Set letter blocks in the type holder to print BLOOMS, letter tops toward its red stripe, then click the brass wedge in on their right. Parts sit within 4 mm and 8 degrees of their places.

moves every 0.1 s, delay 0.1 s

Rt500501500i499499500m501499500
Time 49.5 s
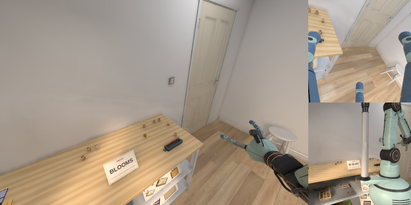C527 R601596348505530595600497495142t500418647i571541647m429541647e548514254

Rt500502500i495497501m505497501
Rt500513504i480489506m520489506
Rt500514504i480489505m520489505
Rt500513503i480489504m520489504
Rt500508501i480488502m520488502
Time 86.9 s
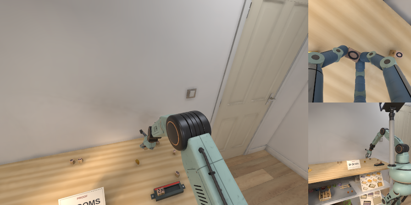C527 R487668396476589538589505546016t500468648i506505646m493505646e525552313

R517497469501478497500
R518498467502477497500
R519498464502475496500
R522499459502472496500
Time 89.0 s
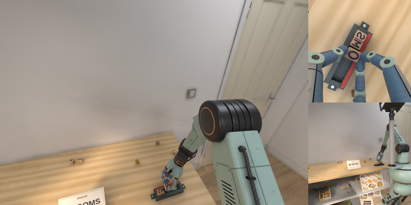C527 R516672338459589481471507595016t500468648i506505646m493505646e543540307

R499516500
R499514500
R499510499
R499506500501500500500
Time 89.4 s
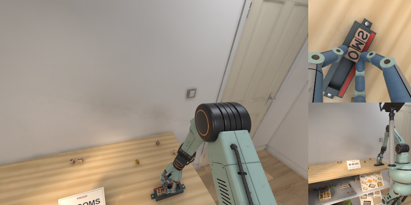C527 R515679337459589481471507595016t500468648i506505646m493505646e543545312

R499503500
hold
hold
Rt500492500i503502500m497502500
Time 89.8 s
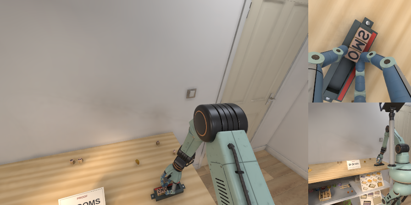C527 R515681337459590482471506595016t500468648i506505646m493505646e542546312

hold
R500500500m497502500
Rt500493500i503502500m497502500
Rt500495499i503501500
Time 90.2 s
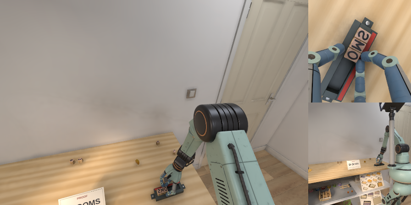C527 R515681337459590482471506595026t500460648i509507646m490507646e543546312

Rt500497499i503500501m498500501
hold
hold
Rm500499500
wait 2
R500496501
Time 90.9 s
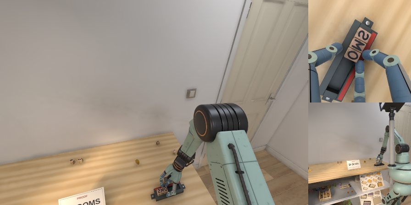C527 R515681337459590482471506595031t500457647i512507647m488507646e543546312

R499490503500501500500
R499481511502505500500
R498474521505511501500
R496477538509520500500
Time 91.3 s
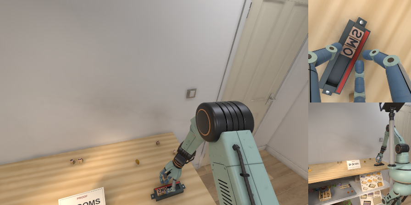C527 R514673342458590489479502598031t500457647i512507647m488507646e543541307

R495485553510527499500
R495492561508531498500
R495496562506531499500
R496499563503530500500
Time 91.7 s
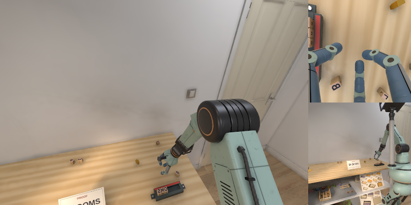C527 R512669368461591517521491597031t500457647i512507647m488507646e541541307

R498500563500530501500
R499501563499529503500
R500502563498528504500
R501504560498527504500
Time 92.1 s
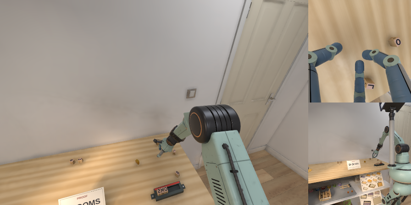C527 R512669395468590529560495580031t500457647i512507647m488507646e539551316

R502505556498526504500
R502505547499522503500
R502506537499517501500
R501506524500511500500
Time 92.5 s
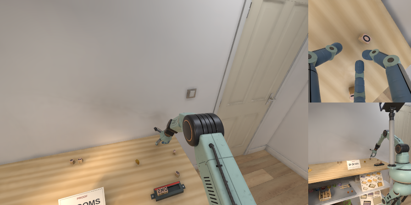C527 R512671414474590535581500559031t500457647i512507647m488507646e538561322

R501505514501507500500
R501502506
R500501502
hold
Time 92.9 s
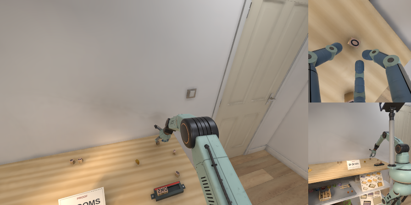C527 R513672420477590537586500552031t500457647i512507647m488507646e538566325

R500501500
hold
hold
R499507504
R497516509499499500500
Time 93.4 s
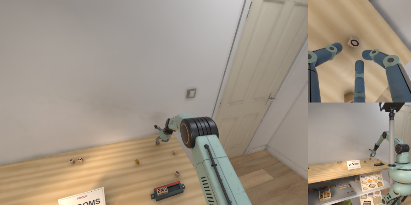C527 R513672420477590538586500552031t500457647i512507647m488507646e537566325

R495523512499498500500
R494524512
R494518507
R496510503
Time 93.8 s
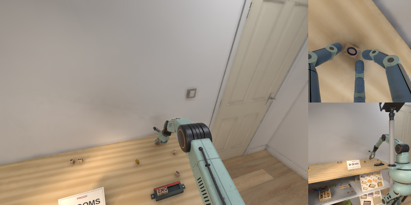C527 R511682424477590536585501553031t500457647i512507647m488507646e537577329

R498504500
hold
hold
Rt500508500i495497499m504498499
Rt500507500
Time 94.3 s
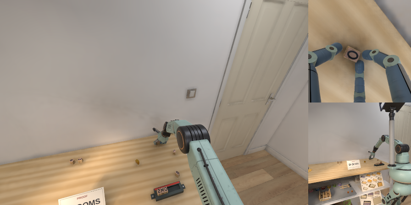C527 R510683425477590536585500553031t500457647i512507647m488507646e536579330

Rt500507500m504498499
Rt500507500i495497498m504498499
Rt500507500m504497499
Rt500507500i494497497m504497499
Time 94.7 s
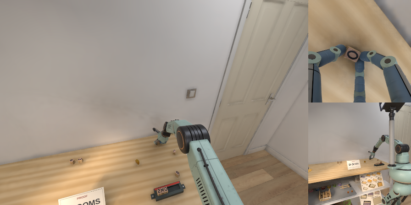C527 R510683425477590537585500553019t500465647i507504646m492505646e536579330

Rt500508499i494496496m505497498
Rt500510498i494495496m506496497
Rt500511497i495494496m506495496
Rt500511497
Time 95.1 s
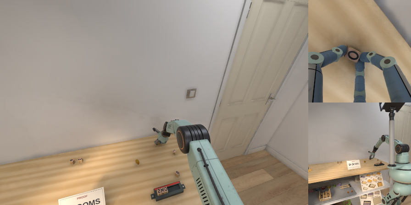C527 R510683425477590536585500553016t500467648i506505645m493505646e536579330

Rt500512497m506494496
hold
R500499500
R500496500
R500490499500499500500
R501479493501496500500
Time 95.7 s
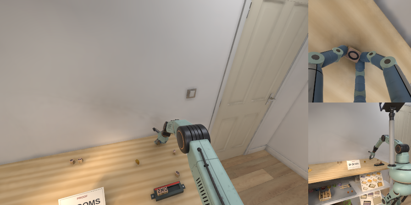C527 R510683425477590537585500553016t500468648i506505646m494505646e536578330

R503469483501493499500
R505469468502486498500
R507478454503480497500
R508486446503477496500
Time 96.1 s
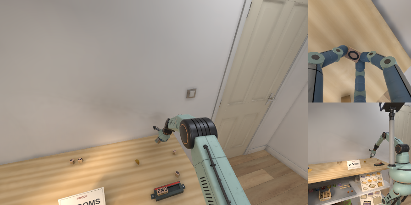C527 R511672417474590536578498563016t500468648i506505646m494505646e538565325

R508491444503477495500
R507496444503476495500
R508499443503475495500
R508500443502475496500
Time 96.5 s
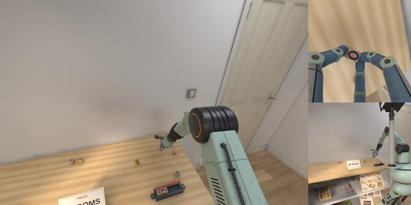C527 R515667390468590530547488587016t500468648i506505646m494505646e541545312

R507500443500475497500
R507502442498474499500
R507503443496474501500
R507504446494474502500
